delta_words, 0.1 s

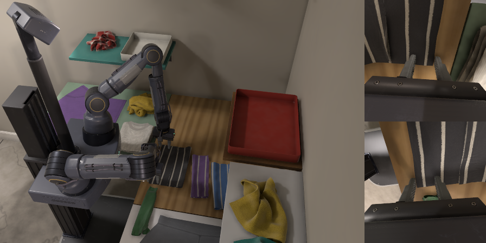R -174 1390 1008, 0 100 0, 98 0 -21, 40. L -124 1389 1236, 0 100 0, -98 0 22, 40. Base. Camera 2154, -1 70 72, 100 2 0

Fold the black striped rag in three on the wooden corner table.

R down 3 L down 3 tipaway 0 B500500500
